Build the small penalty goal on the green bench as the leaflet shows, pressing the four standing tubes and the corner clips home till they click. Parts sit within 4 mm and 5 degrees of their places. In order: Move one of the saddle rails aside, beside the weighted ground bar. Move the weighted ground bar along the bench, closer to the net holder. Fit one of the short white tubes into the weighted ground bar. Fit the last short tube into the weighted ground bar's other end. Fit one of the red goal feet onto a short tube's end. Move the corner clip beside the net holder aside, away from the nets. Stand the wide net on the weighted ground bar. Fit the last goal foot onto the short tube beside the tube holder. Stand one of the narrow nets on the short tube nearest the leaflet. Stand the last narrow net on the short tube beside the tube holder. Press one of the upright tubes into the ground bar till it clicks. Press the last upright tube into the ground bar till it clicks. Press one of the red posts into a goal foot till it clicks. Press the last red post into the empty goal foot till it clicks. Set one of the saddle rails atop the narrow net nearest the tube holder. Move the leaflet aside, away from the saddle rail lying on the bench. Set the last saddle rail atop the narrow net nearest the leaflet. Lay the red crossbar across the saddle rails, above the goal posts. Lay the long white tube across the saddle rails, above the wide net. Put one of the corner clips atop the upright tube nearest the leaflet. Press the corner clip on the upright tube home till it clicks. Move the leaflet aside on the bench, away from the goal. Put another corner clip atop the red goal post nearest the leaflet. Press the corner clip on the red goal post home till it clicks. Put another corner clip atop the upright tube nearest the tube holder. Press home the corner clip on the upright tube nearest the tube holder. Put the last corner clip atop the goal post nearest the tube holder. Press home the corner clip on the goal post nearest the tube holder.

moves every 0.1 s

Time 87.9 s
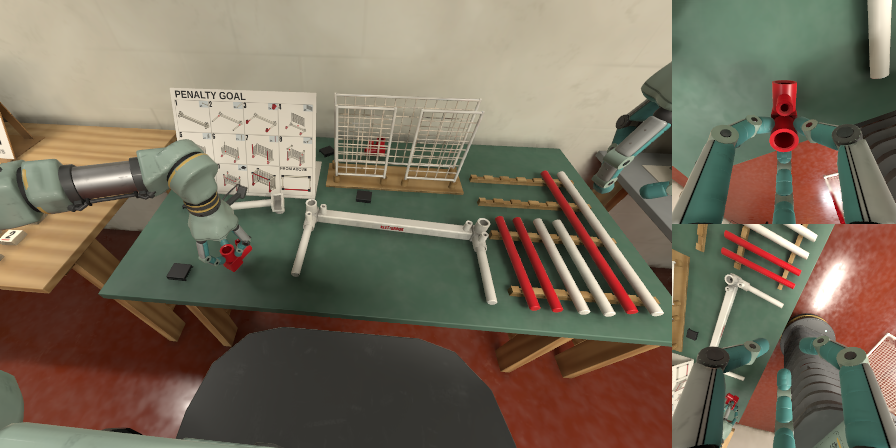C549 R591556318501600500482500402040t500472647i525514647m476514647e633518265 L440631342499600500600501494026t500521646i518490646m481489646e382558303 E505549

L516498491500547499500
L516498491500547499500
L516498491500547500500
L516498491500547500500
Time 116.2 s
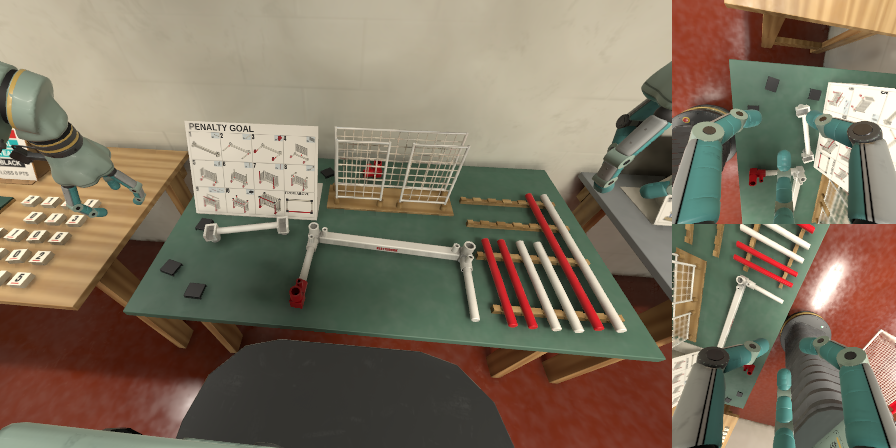C549 R591556318500600500482500402040t500472647i525514647m476514647e633518265 L387600354490598518450480584058t500537647i532481647m467482647e366555280 E505549

L511487477489490494500e503500506
L511489479491491494500e503500506
L510490482492493495500e503499506
L510490485493494496500e503500506
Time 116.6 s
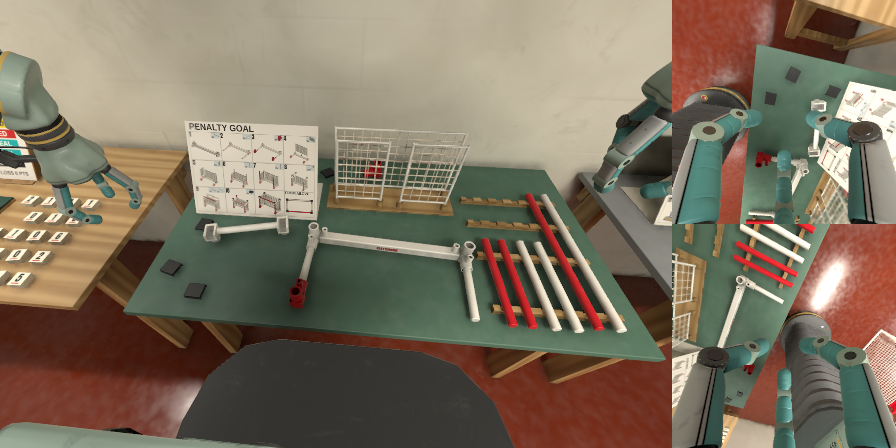C549 R591556318500600500482500402040t500472647i525514647m476514647e633518265 L391596346496600505440493580058t500537647i532481647m467482647e366555281 E505549

L508491488494495496500e503502505
L506493491496496497500
L504496493497498498500
hold
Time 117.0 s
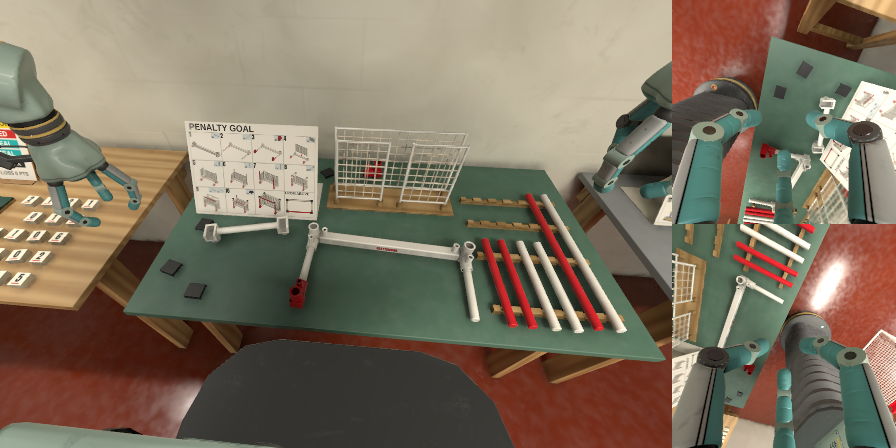C549 R591556318500600500482500402040t500472647i525514647m476514647e633518265 L394594343500600500436500577058t500537647i532481647m467482647e366556281 E505549

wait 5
L500499498
hold
hold
hold
B500500498
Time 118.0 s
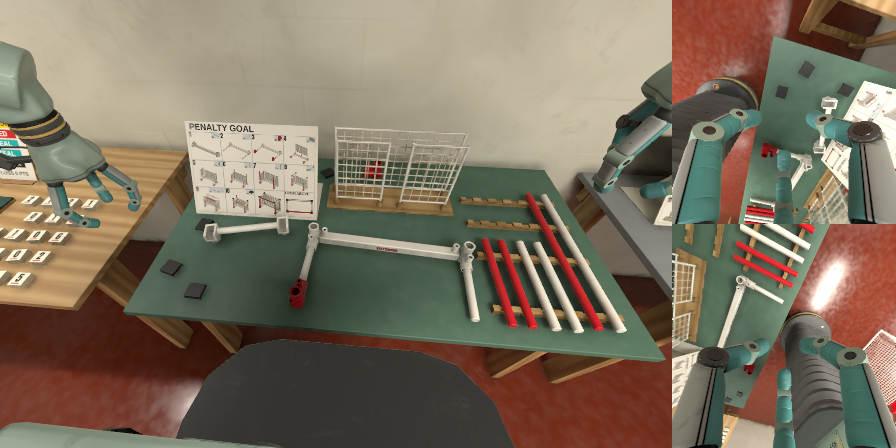C549 R591556318500600500482500402040t500472647i525514647m476514647e633518265 L394594343500600499436501577058t500537647i532481647m467482647e366556281 E505549

B502498489
B506495473
B509492456
B512489443
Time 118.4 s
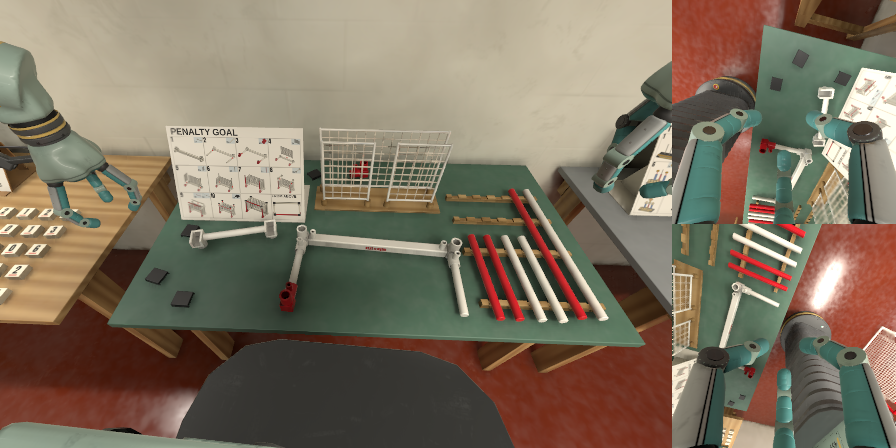C549 R592556318501600500482500402040t500472647i525514647m476514647e634518266 L394595343501600499436501577058t500537647i532481647m467482647e368556282 E505549

B514487434
B515487429
B514487430
B513488436
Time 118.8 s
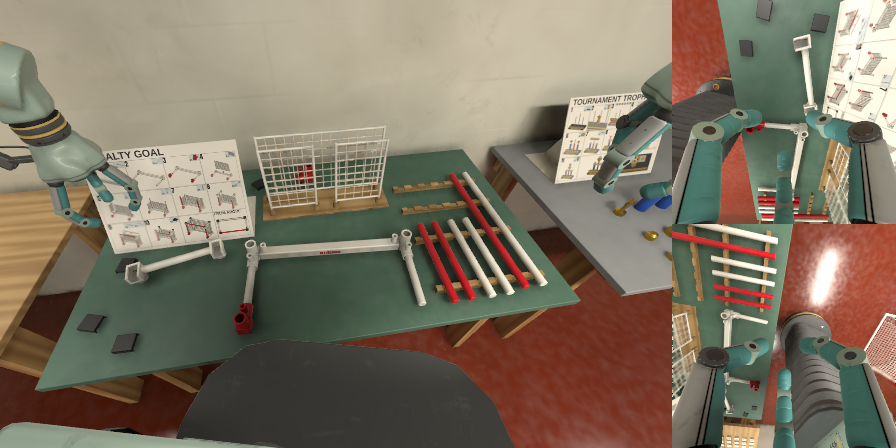C549 R592556318500600500481500402040t500472647i525514647m476514647e635518262 L394594342500600499436501577058t500537647i532481647m467482647e368555285 E505549

B510490446
B508492459
B505495476
B503498488
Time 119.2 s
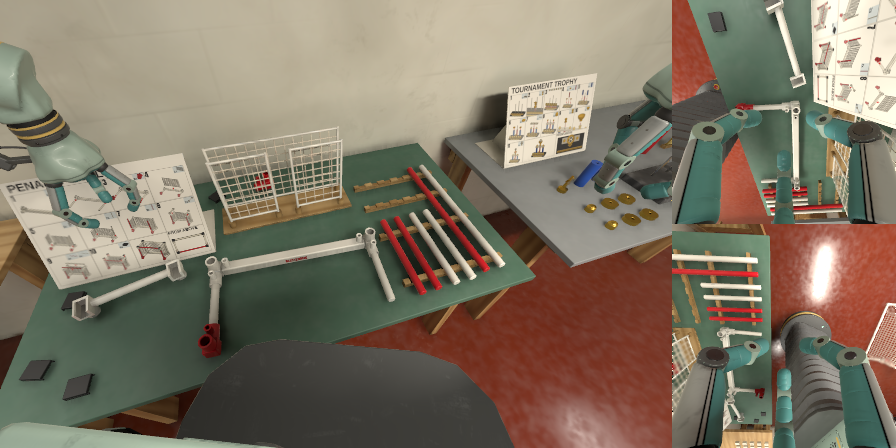C549 R591556318500600500482500402040t500472647i525514647m476514647e632518265 L394594342500600499436501577058t500537647i532481647m467482647e365555281 E505549

B504499485
B508498471
B512496454
B515495441
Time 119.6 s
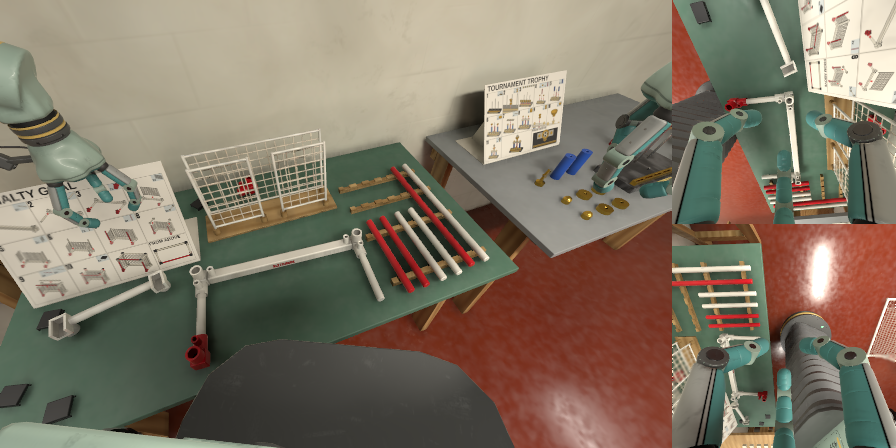C549 R592556319501600500482501402040t500472647i525514647m476514647e634518267 L394595343501600499436501577058t500537647i532481647m467482647e368556283 E505549

B518494433
B519493430
B518493432
B516494439
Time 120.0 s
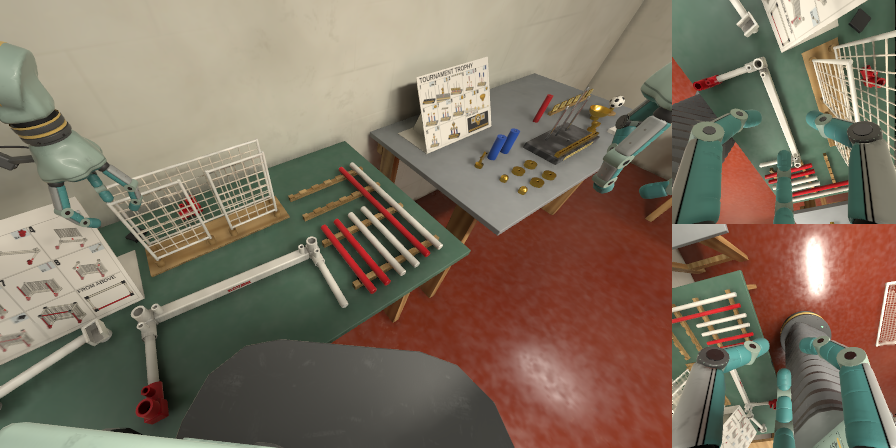C549 R592556318500600500481500402040t500472647i525514647m476514647e634518262 L394595343500600499436501577058t500537647i532481647m467482647e368555285 E505549

B513496450
B509497465
B504498483
hold
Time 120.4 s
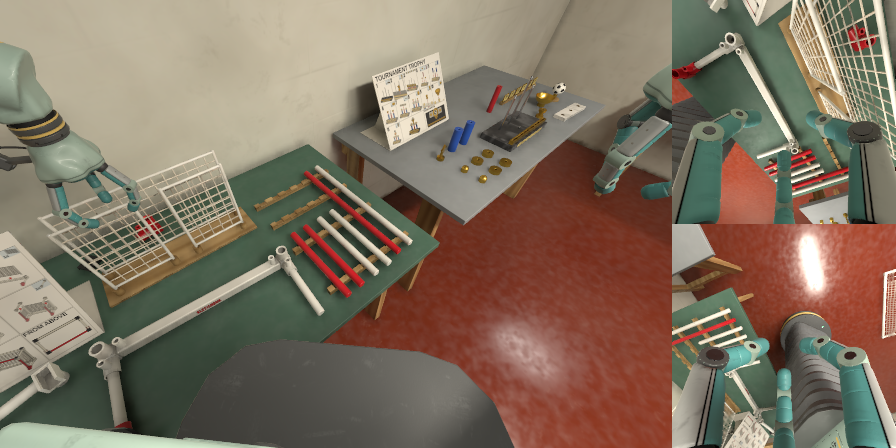C549 R591556318500600500482500402040t500472647i525514647m476514647e633518264 L394594342500600499436501577058t500537647i532481647m467482647e366555281 E505549

hold
hold
hold
hold
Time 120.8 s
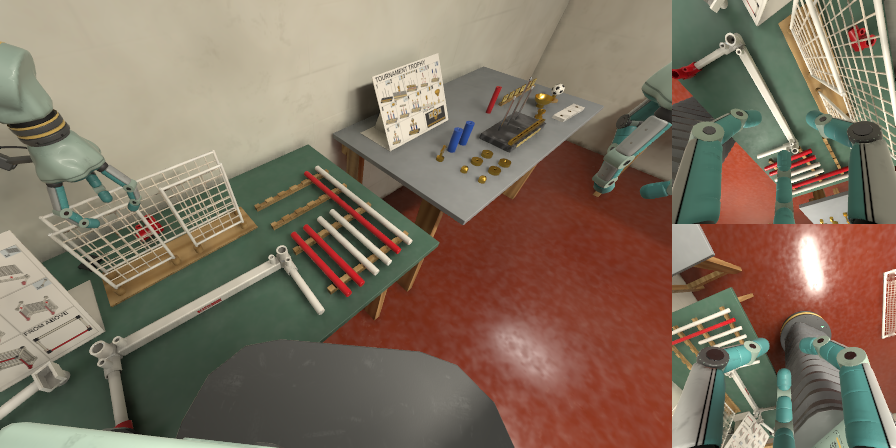C549 R592556318501600500482500402040t500472647i525514647m476514647e633518266 L394594343500600499436501577058t500537647i532481647m467482647e367556282 E505549

hold
hold
hold
hold
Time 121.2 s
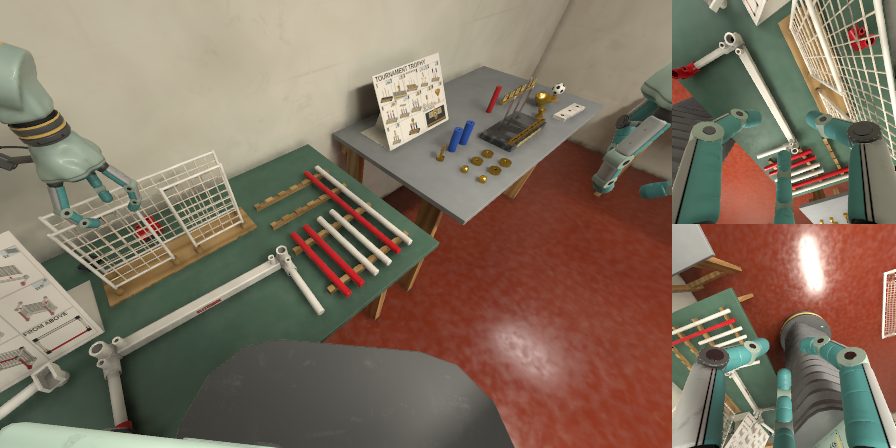C549 R591556318500600500482500402040t500472647i525514647m476514647e633518265 L394594343500600499436501577058t500537647i532481647m467482647e366555281 E505549

hold
hold
L496501508t500499500i499501500m502501500
L492503518e507496514
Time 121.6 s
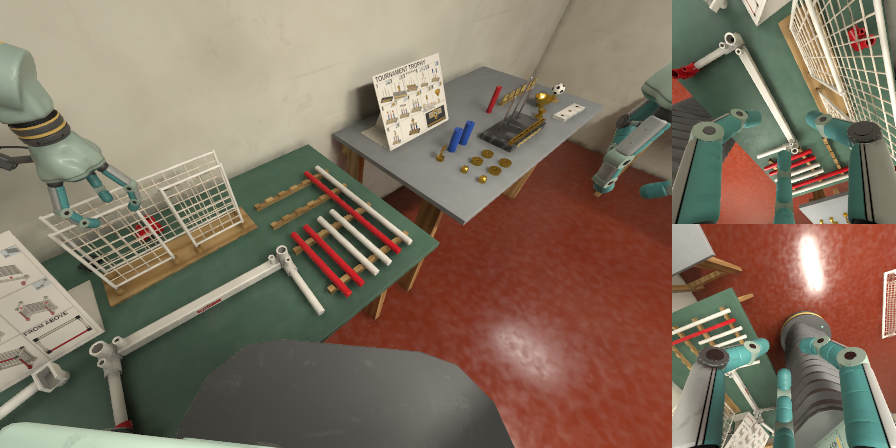C549 R591556318500600500482500402040t500472647i525514647m476514647e633518265 L393595343500600499436501577058t500537647i532482647m468482647e367556282 E505549

L485507533
L480509543
L476511551
L475512553
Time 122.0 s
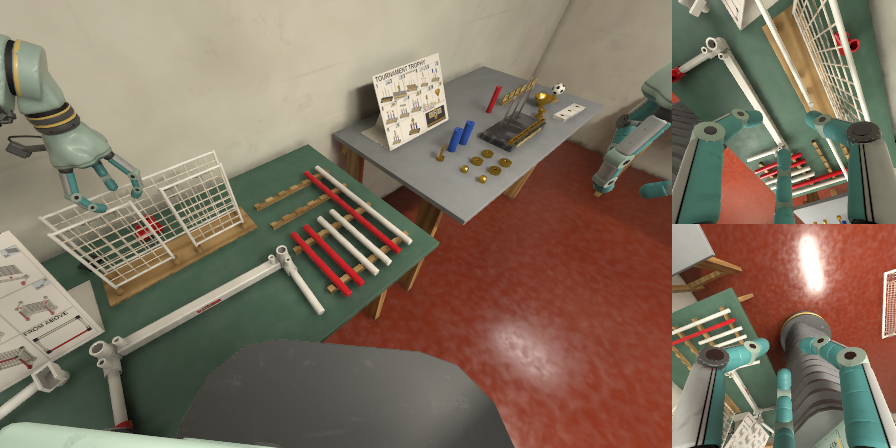C549 R591556318501600500482500402040t500472647i525514647m476514647e633518265 L387598357501600498436502577056t500536647i531482647m469482647e372555291 E505549

L476511552502501500500
L477510548
L481508541
L485506532
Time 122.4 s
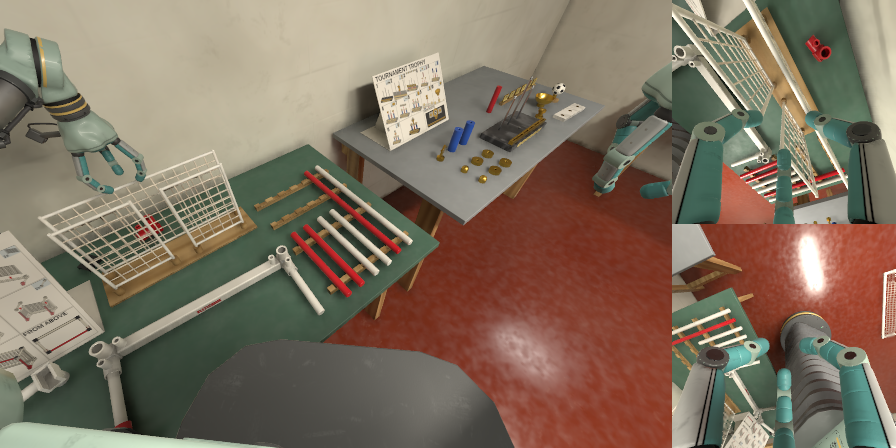C549 R591556318501600500482500402040t500472647i525514647m476514647e633518265 L379602375501600499437502577056t500536647i531482647m469483647e385553305 E505549

L491503519
hold
L499499501
hold
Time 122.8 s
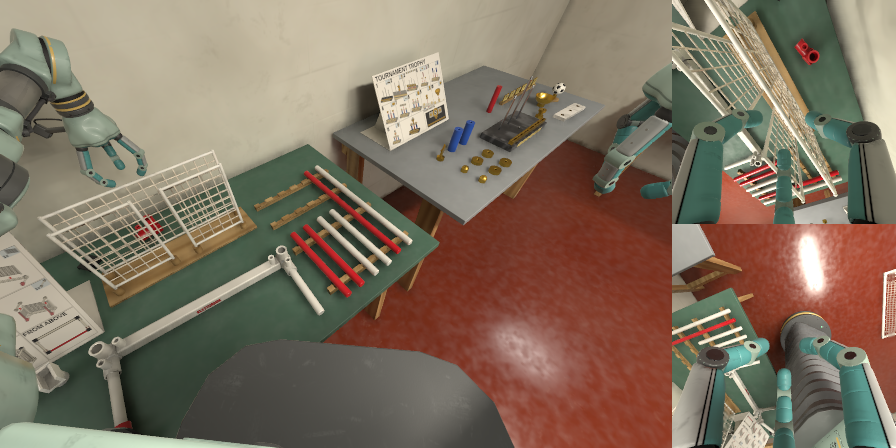C549 R591556318500600500482500402040t500472647i525514647m476514647e633518265 L376603380501600499437501577056t500536647i531482647m469483647e391552311 E505549

hold
L501508497500500501500t500497500i497501500m503502500
L502519497t500489500i490506500m510506500
L502531497t500488500i489506500m510506500
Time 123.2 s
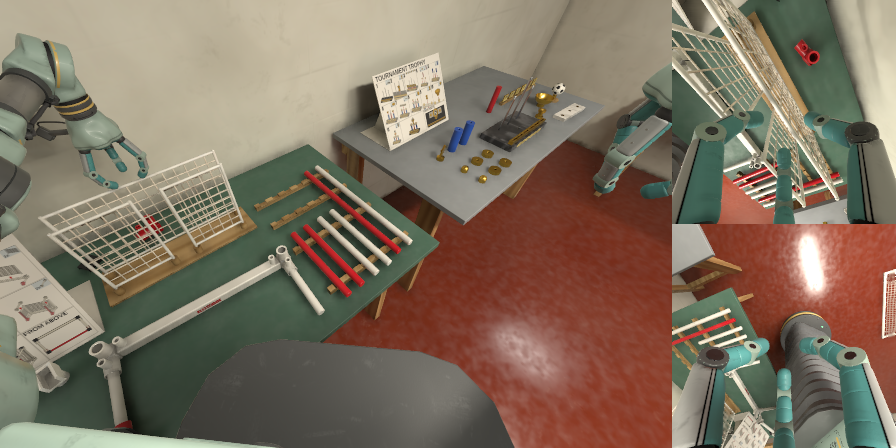C549 R591556318500600500482500402040t500472647i525514647m476514647e633518265 L376606380500600500437500577049t500532647i528484647m472484647e391553311 E505549

L501537497t500496499i494503498m506503498
L500540498501499500500t500490496i486508494m514508494
L500541498t500497499i495503498m505502498
L500539499t500490497i488507495m512507495
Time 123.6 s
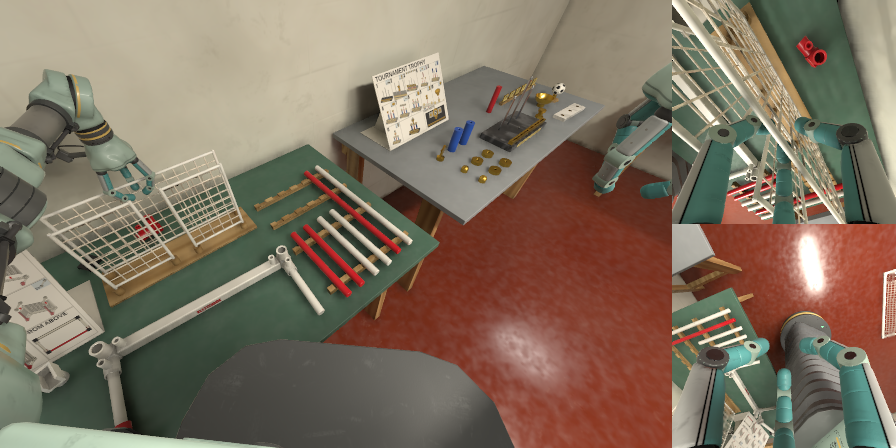C549 R591556318500600500482500402040t500472647i525514647m476514647e633518265 L376620380500600500436500577021t500521644i515491644m485491644e391561310 E505549

L501536499t500486494i484509491m516509491
L501530499t500502501i502499502m498499502
L500523498t500508504i511494506m489494506
L500513498m487492507
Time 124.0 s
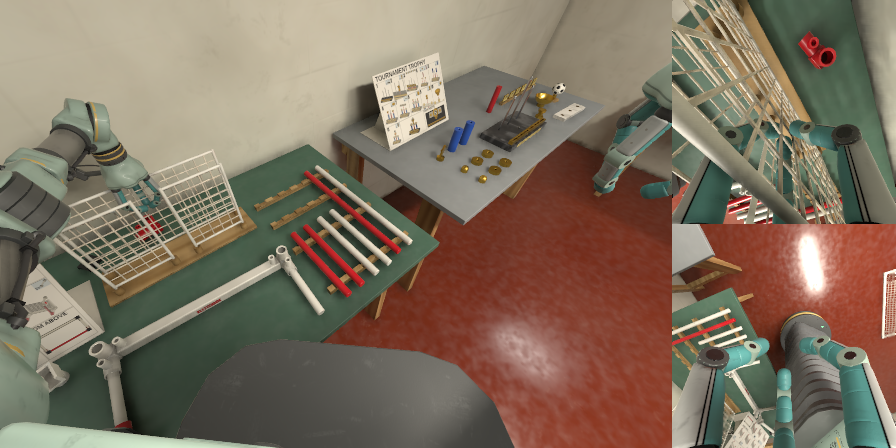C549 R591556318500600500482500402040t500472647i525514647m476514647e633518265 L376632380500600500436500577016t500519644i513493644m488493644e394567311 E505549

L501505498
L501500498
hold
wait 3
L501498497
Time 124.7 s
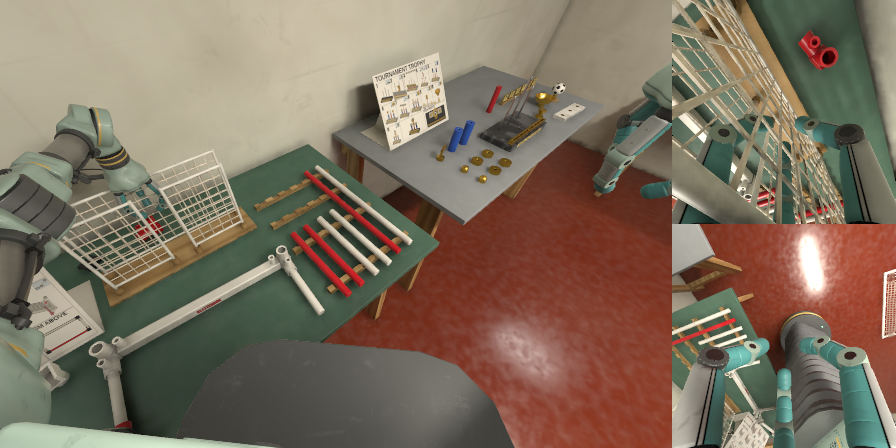C549 R591556318500600500482500402040t500472647i525514647m476514647e633518265 L376634380500600500436500577030t500523646i520489647m480489647e394568312 E505549

hold
hold
hold
Lt500496500i496502500m504502500
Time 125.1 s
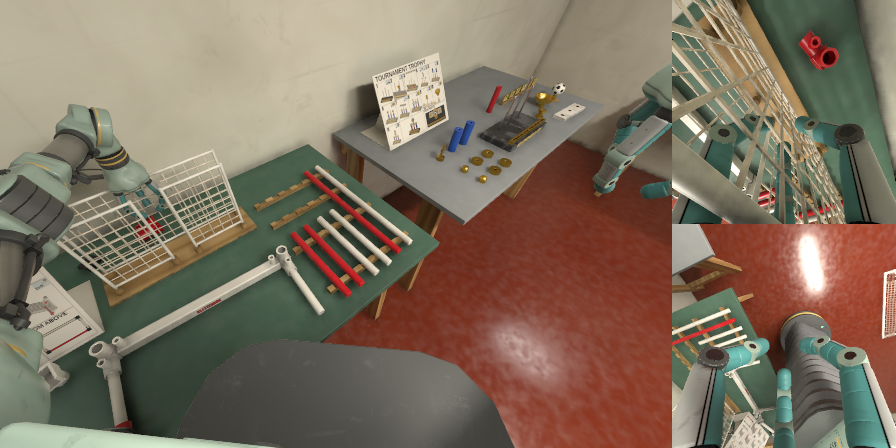C549 R591556318500600500482500402040t500472647i525514647m476514647e633518265 L376634380500600500436500577030t500523646i520489647m480489647e394568311 E505549

Lt500495500
Li495502500m505503500
Lt500495500i495502500m505503500
Lt500495500i495503500m505503500
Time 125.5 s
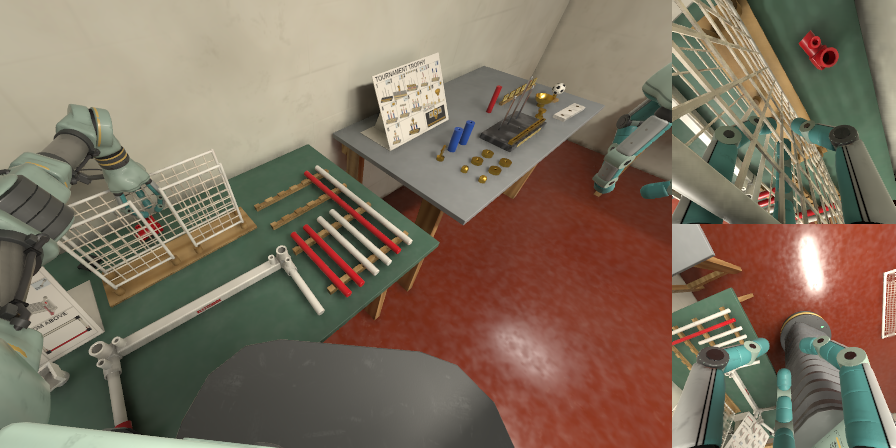C549 R591556318500600500482500402040t500472647i525514647m476514647e633518265 L376634380500600500436500577019t500518646i515491647m485491647e394568311 E505549

Lt500495500i495503500m505503500
Lt500495500i495503500m505503500
Lt500495500i495503500m505503500
Lt500495500i495503500m505503500
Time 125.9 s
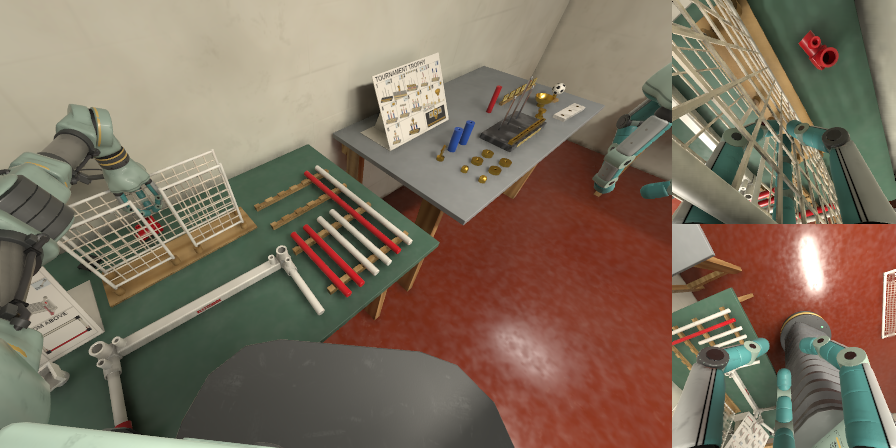C549 R591556318500600500482500402040t500472647i525514647m476514647e633518265 L376634380500600500436500577006t500511647i510494647m491495647e394568311 E505549

Lt500495500i495503499m505503499
Lt500495500i495503499m504503499
Lt500497498i494503497m506504497
Lt500492495i488507492m512507492
Lt500491494i487508491m514508491
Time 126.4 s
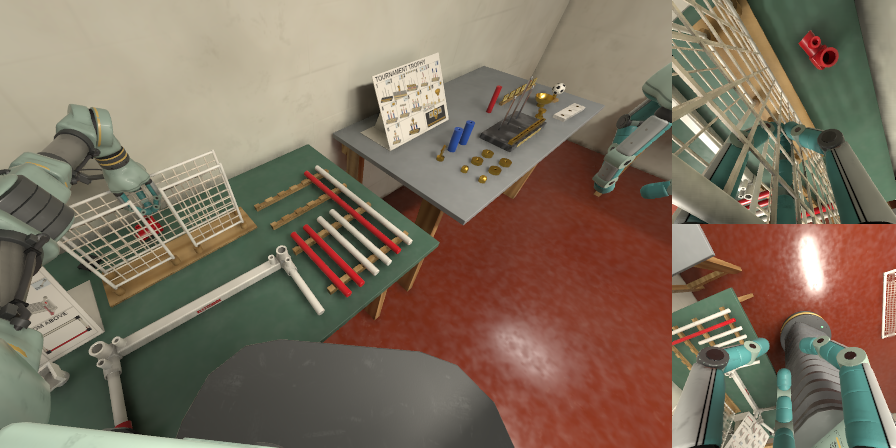C549 R591556318500600500482500402040t500472647i525514647m476514647e633518265 L376634380500600500436500577000t500508646i506497647m494497647e394568311 E505549

Lt500490494i487507491m514508491
Lt500488494i484508490m516509490
Lt500486492i482510487m518510487
L501497497i481510487m519511486
Lt500486492
hold
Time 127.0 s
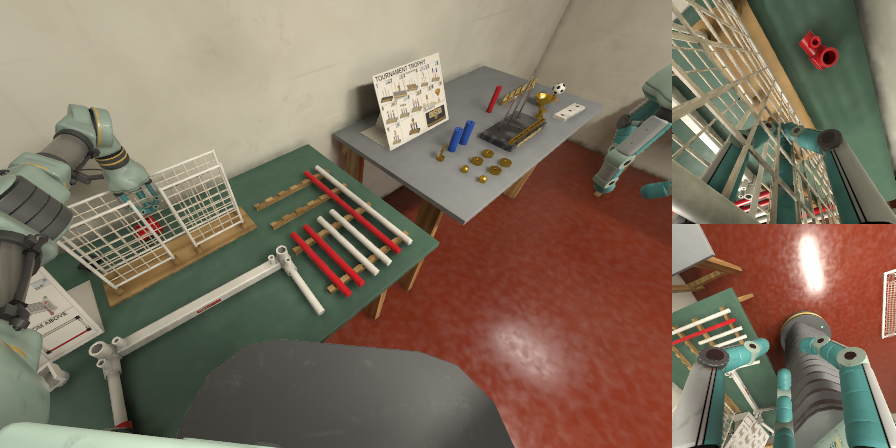C549 R591556318500600500482500402040t500472647i525514647m476514647e633518265 L376634380500600500436500577000t500507646i505498646m495498646e394568311 E505549

L501497498
L501493498
L501487498
L501483498
L501482497
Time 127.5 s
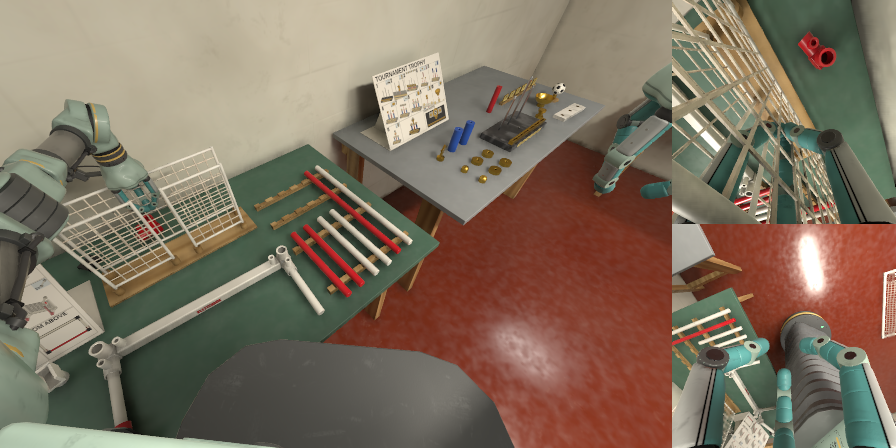C549 R591556318500600500482500402040t500472647i525514647m476514647e633518265 L376631380500600500436500577000t500507646i505498646m495498646e393567311 E505549

L501479497t500485491i480510486m520511485
L500478498t500483489i478512483m523512482
L501483498t500481488i475513481m525514480
Lt500481487i474514479m526514479
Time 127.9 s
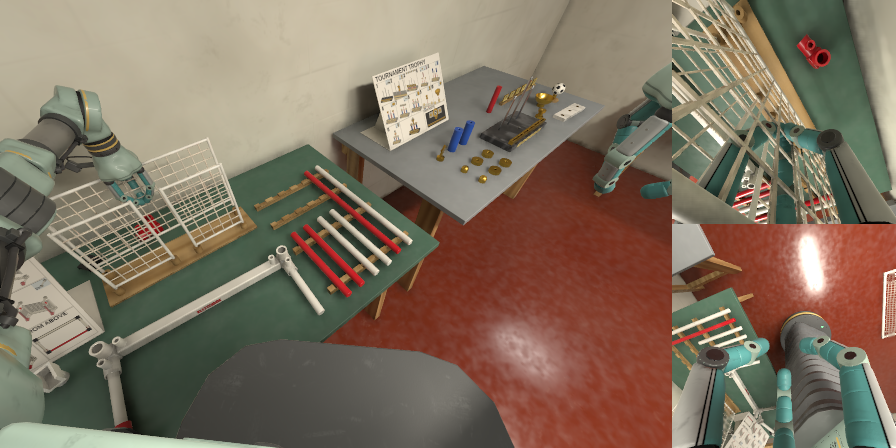C549 R591556318500600500482500402040t500472647i525514647m476514647e633518265 L376625380500600500436500577000t500506646i505498646m495498646e392563310 E505549

hold
hold
L506491506505500502500t500481488
L513482516512500504500
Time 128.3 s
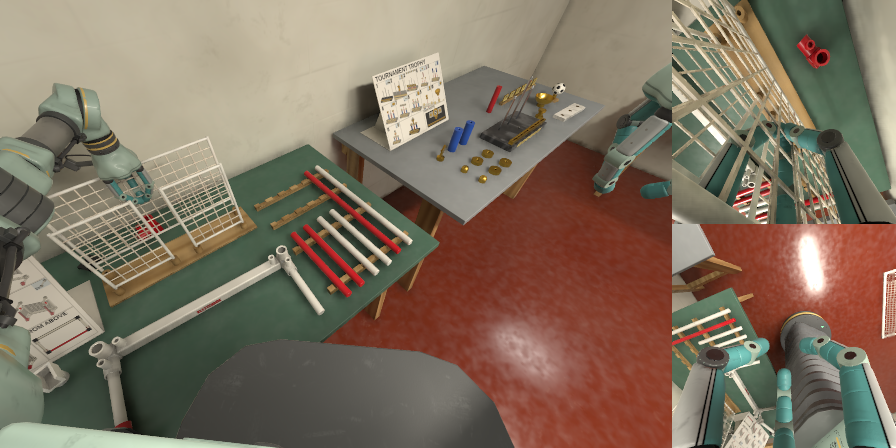C549 R591556318500600500482500402040t500472647i525514647m476514647e633518265 L376624380499600501436499577000t500506645i505499646m495499646e391563310 E505549

L522471528520501506500
L528464537526501508500
L535459542529501509500
L539457543530502509500e500501500
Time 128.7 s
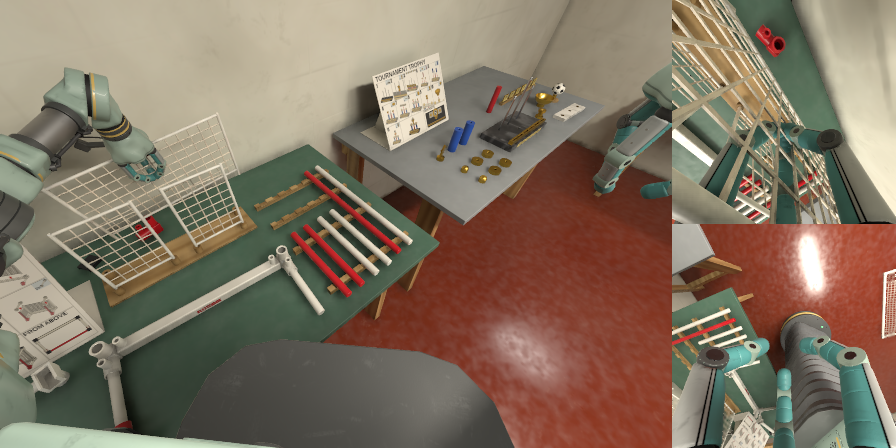C549 R591556318501600500482500402040t500472647i525514647m476514647e633518265 L383615391492597524438476575000t500506645i505499646m495499646e387564306 E505549

L548459536527506509500e503497504
L556463526523510508500
L565470511515515508500
L569476500510518507500
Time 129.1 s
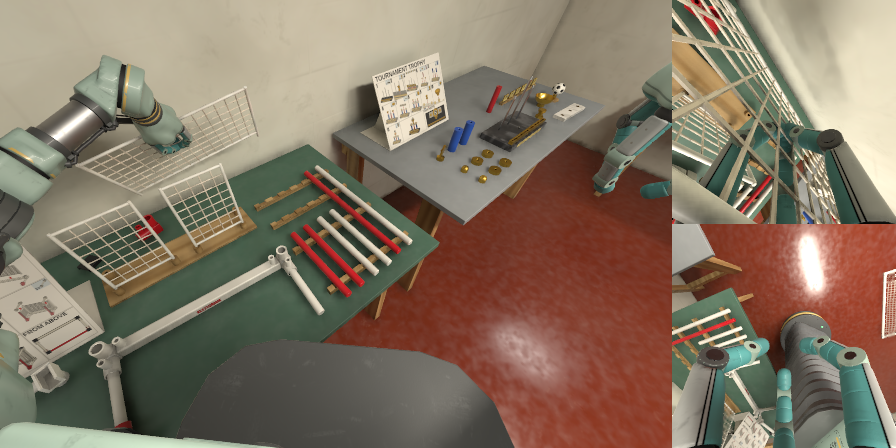C549 R591556318500600500482500402040t500472647i525514647m476514647e633518265 L403600405485582555450446567000t500506645i505499646m495499646e387563307 E505549

L572481490504521507500
L572484485501522506500
L572485483499522507500
L572486482499522507500
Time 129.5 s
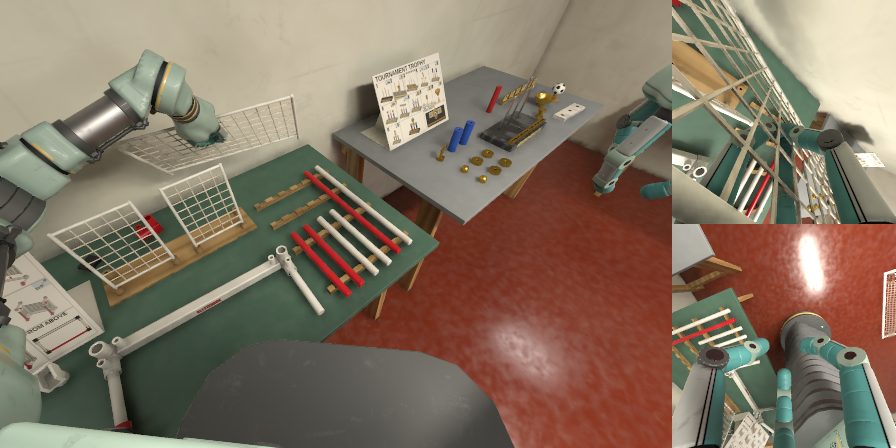C549 R591556318500600500482500402040t500472647i525514647m476514647e633518265 L429594401494579561473440576000t500506645i505499646m495498646e391561310 E505549

L571486482499522507500
L571486482499523506500
L571486482498523506500
L571486482498522506500
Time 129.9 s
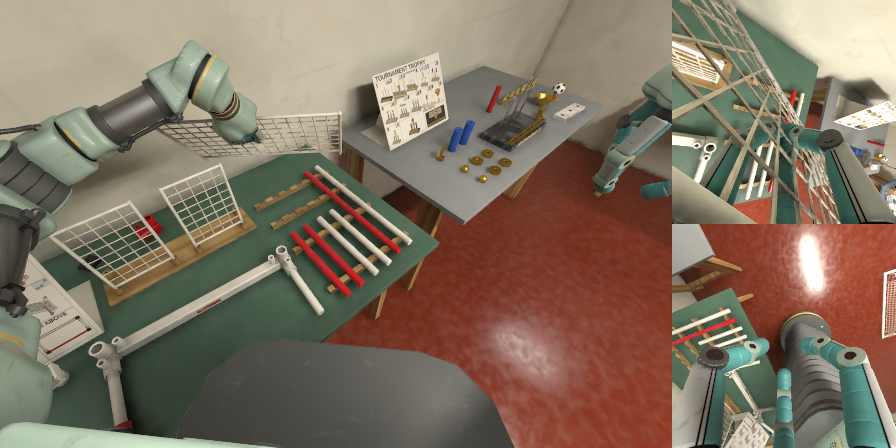C549 R591556318500600500482500402040t500472647i525514647m476514647e633518265 L454590395504580560500440580000t500506645i505499646m495498646e399558316 E505549

L571487482498522507500
L571486482499522507500
L570488480498520506500
L569489478496517505500
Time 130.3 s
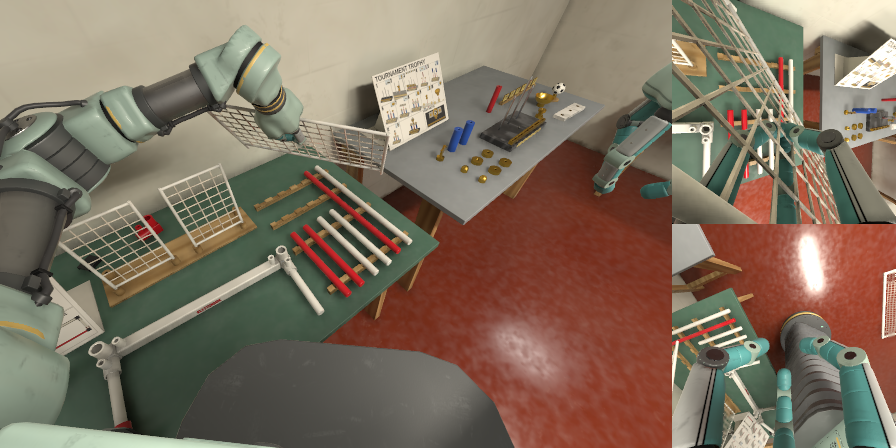C549 R591556318500600500482500402040t500472647i525514647m476514647e633518265 L480586389512582556526443578000t500506645i505499646m495498646e412552323 E505549

L566493475492511504500
L563496471489506504500
L558502467485498503500
L553505463483492502500
